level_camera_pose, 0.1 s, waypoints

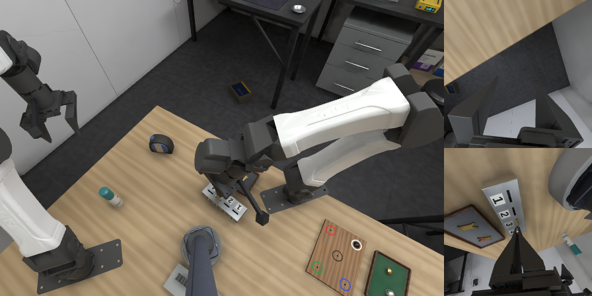R -3 576 211, -42 90 13, -62 -19 -76, 2. L -456 523 366, 2 100 -4, -96 1 -29, 75. Camera 631, 0 85 53, 100 0 0
R499644303458590513438481424002 L386631342502600496404501471075

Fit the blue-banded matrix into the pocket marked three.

R499644302465591520436492423000
